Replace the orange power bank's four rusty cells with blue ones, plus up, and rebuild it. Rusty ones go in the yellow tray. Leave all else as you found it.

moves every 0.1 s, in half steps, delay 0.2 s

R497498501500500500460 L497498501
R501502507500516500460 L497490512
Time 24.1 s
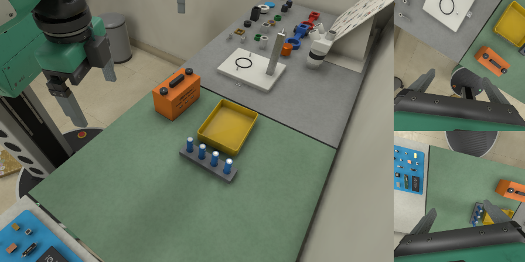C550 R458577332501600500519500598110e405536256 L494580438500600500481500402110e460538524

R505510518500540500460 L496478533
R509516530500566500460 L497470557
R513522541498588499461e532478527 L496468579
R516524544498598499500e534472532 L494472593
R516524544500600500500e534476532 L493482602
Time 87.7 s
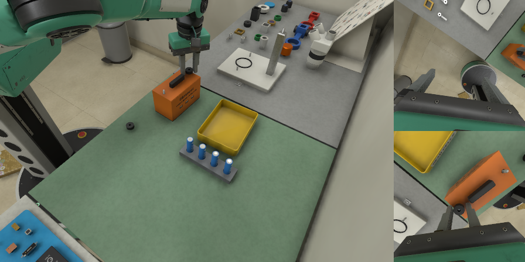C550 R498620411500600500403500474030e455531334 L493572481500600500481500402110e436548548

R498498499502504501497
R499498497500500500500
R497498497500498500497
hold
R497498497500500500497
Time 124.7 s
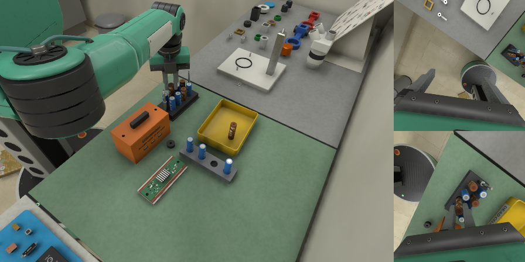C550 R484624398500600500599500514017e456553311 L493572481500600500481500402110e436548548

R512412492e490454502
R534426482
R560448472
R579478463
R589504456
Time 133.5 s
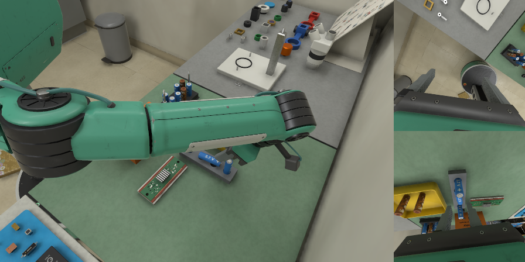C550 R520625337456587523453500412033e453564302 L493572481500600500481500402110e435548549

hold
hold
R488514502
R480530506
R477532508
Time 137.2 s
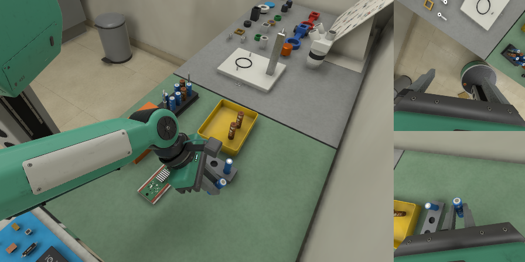C550 R516624312563577489482501402017e416551259 L493572481500600500481500402110e435548549

R499510482498492471500
R499510493
R499510497498500495500e497528497
R502512510500498496500e491562496 Le503498497
R502514516501496498500e480598496
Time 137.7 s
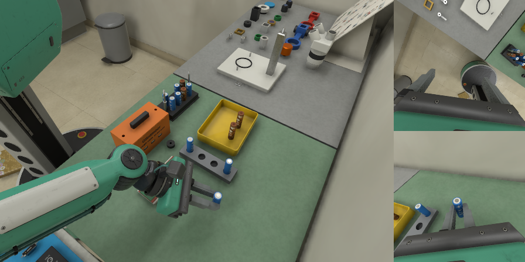C550 R517627306585552493491501400017e405564251 L493572481500600500481500402110e435548549

R499512502499498497500e470614500
R496512483e459614504
R496516485499502497500e461614514
R498520495e467622527
R501518503499500497500e473618536
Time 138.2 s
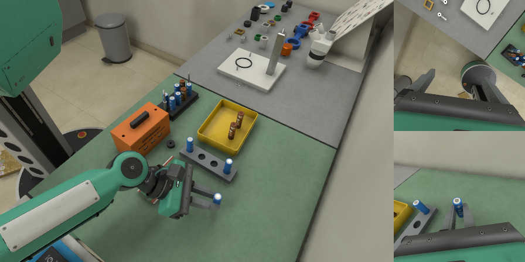C550 R517631306586551494492500400017e398588251 L493572481500600500481500402110e435548548

R498514499e474602539
R497508497e484562528
R497502497e494522513
hold
hold
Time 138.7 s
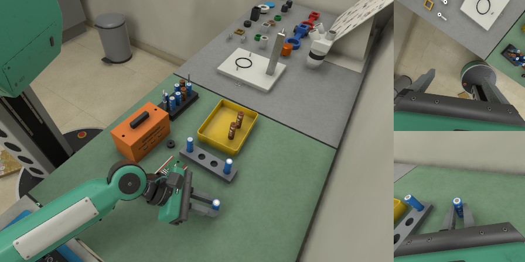C550 R517636305586550493492500400017e390615259 L493572481500600500481500402110e435548548

hold
hold
R498498499500500500523
hold
hold
hold
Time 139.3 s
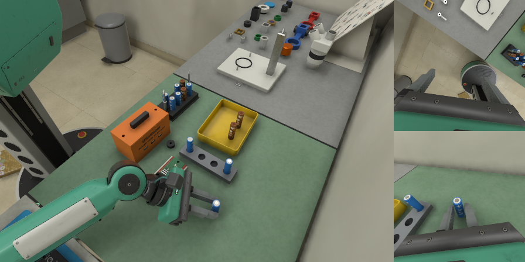C550 R517636305586550493492500400035e390615259 L493572481500600500481500402110e435548548

R496494500501500507500
R489484500503500523500
R487478501504498537500
R488476502502496545500
R493478501501492548500
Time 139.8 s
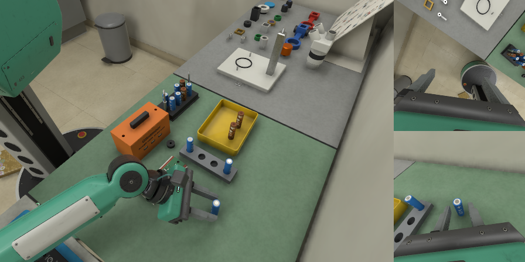C550 R516634305580559494492501400040e392613258 L493572481500600500481500402110e435548549

R497480501501490548500
R502478501503488549500
R503476499501486548500
R503478499499486548500
R503478499497488547500
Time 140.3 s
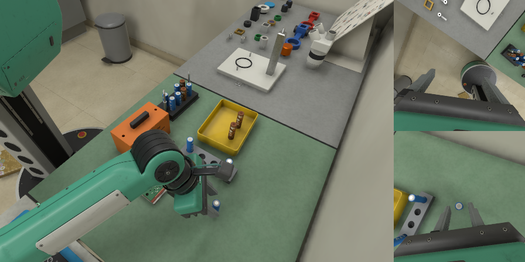C550 R515629305546589501501500400040e408602260 L493572481500600500481500402110e435548548

R501474498497488547500
R501476498496488544500
R501480498495492533500e553458534
R499488497497496516500
hold
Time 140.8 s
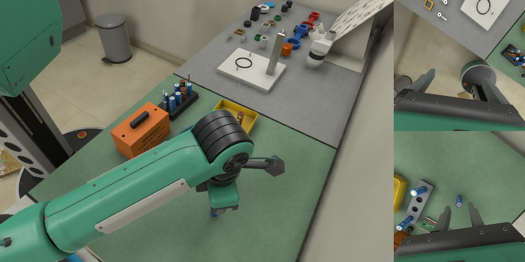C550 R516623305504600501513501401040e427592270 L493572481500600500481500402110e435548549

hold
hold
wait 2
R497500501
hold
hold
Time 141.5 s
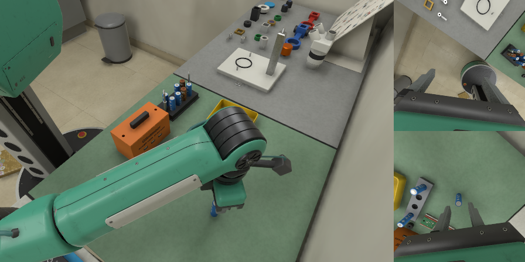C550 R516622305500600501514501401040e431588272 L493572481500600500481500402110e435548549

hold
Re501488498
R497498501e501466492
Re500456489
Re500448489
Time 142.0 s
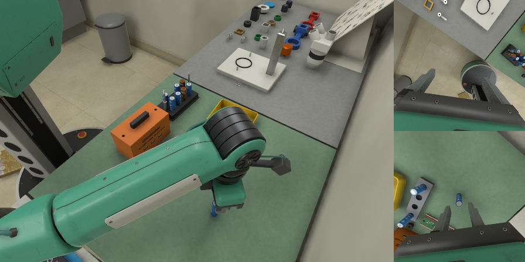C550 R516622305500600500514500401040e430587272 L493572481500600500481500402110e435548549

Re500448491
Re499444493
Re500444496
R498498499e503448499
Re505448504 Le503496499
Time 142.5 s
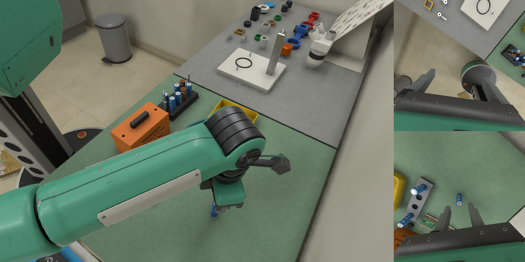C550 R516622305500600500514500401040e430573268 L493572481500600500481500402110e435548549

Re504448506
R496500498e502462505
Re504480506
hold
hold
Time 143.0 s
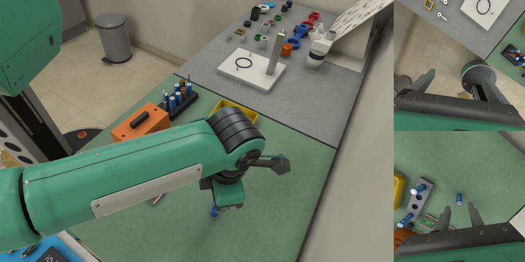C550 R516622305500600500514500401040e430559268 L493572481500600500481500402110e435547549

hold
hold
R497518501500502500488
R497538501
R497544501
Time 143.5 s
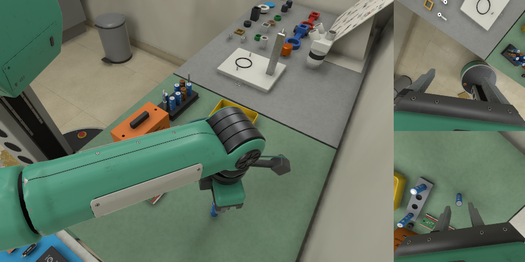C550 R516623305500600500514500401040e430558269 L493572481500600500481500402110e435548548

R497538501
R498520499
hold
hold
R497500501500500500481
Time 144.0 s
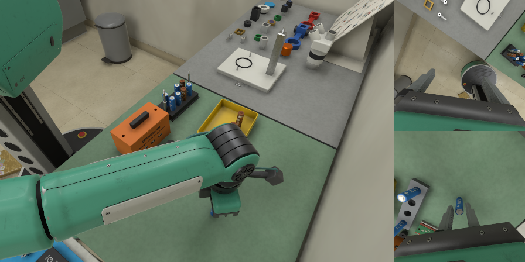C550 R516632305500600500513500401028e431563269 L493572481500600500481500402110e435548549

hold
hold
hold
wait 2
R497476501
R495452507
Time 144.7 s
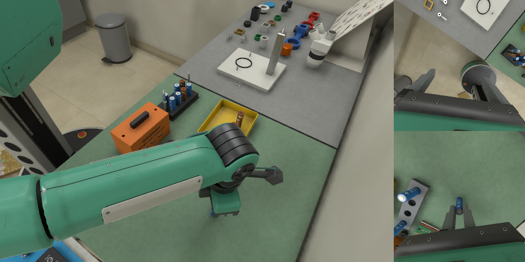C550 R516632305500600500513500401017e431563269 L493572481500600500481500402110e435548549

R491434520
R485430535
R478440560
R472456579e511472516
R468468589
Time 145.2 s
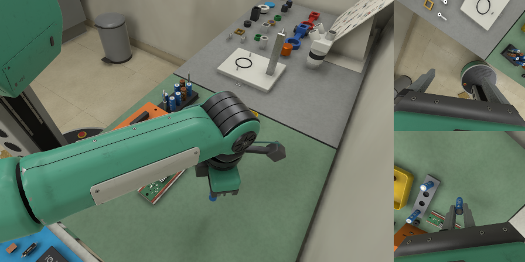C550 R514618312500600500513500401016e430557269 L493572481500600500481500402110e435548549

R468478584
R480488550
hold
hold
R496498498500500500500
